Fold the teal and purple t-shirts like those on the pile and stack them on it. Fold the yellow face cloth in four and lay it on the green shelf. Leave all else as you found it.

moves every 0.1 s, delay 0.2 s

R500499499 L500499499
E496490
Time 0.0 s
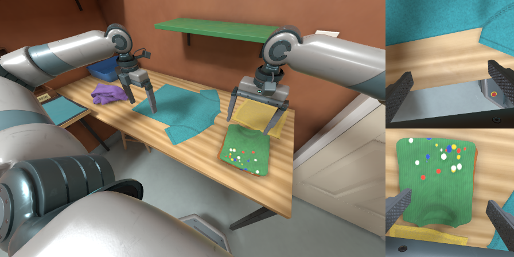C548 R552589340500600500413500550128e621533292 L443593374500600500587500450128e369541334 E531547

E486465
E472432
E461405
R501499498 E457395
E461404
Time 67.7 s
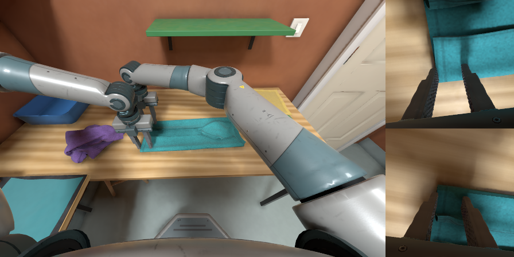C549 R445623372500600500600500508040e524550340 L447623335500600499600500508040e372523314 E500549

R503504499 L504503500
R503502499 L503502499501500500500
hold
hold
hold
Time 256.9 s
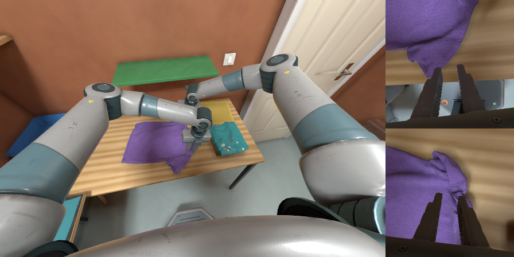C552 R485658401475594523596521518026e571554355 L497658338480598497596521519025e430567334 E491552

R512495485499500495500 L473494493500510496500
R513495482498499495500 L469493492499512495500
R515495482498499495500 L467493492499513495500
R517494482498500494500 L467494492499513495500
R518494481498500494500 L465494491499514495500
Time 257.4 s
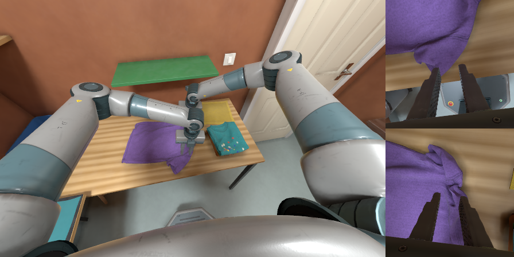C552 R489657397479595522597517519032e573552355 L490657336483599498598517509031e420566333 E491552

R519494481498500493500 L464494490499515495500
R519494481498499493500e502488500 L462494490499515494500e451490482
R518494481498499493500 L462494491499516494500
R518495481498499493500 L461495492499516494500
R518495483498500493500 L461496492499517494500
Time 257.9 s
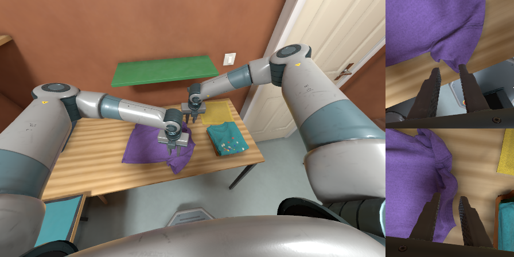C552 R497655390488597520598509519032e576547355 L475654333492600500599508487031e400563327 E491552

R519496484498501494500 L461498492499517495500
R519497485498501496500 L461499492499518497500
R520497486498501498500 L461499492500519499500
R520496486498502499500 L462499493500519500500e468489476
R519496487498502500500 L462499493500519501500e471487477
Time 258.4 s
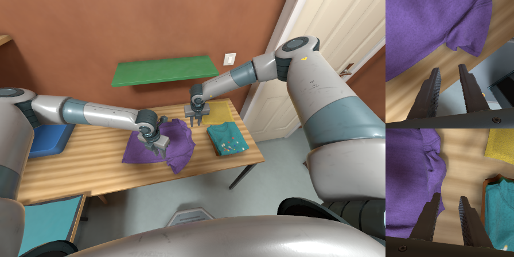C552 R505653383497598517598500519032e579542354 L458653330500600500592500462031e379559315 E491552

R518496487498502500500 L462500493500519501500
R518497487498502500500 L462500493500519500500
R518497488498502500500 L463500493500519500500
R518498488498502500500e513496496 L464500494500519500500
R517498489498502500500e513497496 L465500495500519501500
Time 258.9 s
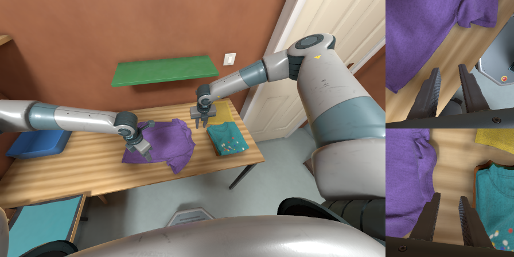C552 R513652378498599515599500516032e586540353 L441653327500600500577500437031e365554304 E491552

R516498490e512496496 L466500496500519501500
R515498491499502500500e513500496 L468500495500518500500
R515498492499502500500e512499496 L469501495500517500500
R514498492498502500500 L470501496500516500500
R514498494 L472502496500516501500
